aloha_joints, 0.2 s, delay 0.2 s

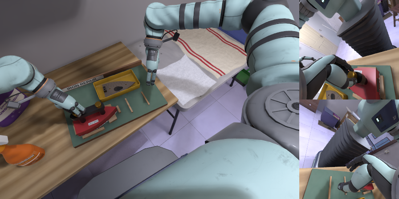R joints 74 67 -79 96 156 -98 -75, 397 -235 179, 0 0 -100, -78 63 0, 44, tips 12 11 105, 18 68 105, 4 68 105. L joints 78 45 -85 89 146 -78 -66, 411 79 137, 0 0 -100, 69 73 0, 16, tips 13 -25 104, 19 -54 105, 4 -54 105. Torso joints 307. Base. Camera 89 -35 621, 43 -27 -86, -49 -87 3
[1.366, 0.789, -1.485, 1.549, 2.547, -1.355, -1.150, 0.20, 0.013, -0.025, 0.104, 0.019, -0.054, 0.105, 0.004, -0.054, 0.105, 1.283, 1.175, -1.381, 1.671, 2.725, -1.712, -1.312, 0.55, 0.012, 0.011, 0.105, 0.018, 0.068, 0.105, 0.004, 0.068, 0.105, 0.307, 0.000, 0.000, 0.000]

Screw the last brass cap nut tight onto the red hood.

[1.457, 0.536, -1.528, 1.316, 2.738, -2.002, -1.541, 0.01, 0.014, -0.038, 0.100, 0.018, -0.044, 0.102, 0.004, -0.049, 0.103, 1.282, 1.179, -1.380, 1.677, 2.723, -1.709, -1.312, 0.55, 0.012, 0.011, 0.105, 0.018, 0.069, 0.106, 0.004, 0.068, 0.105, 0.307, 0.000, 0.000, 0.000]
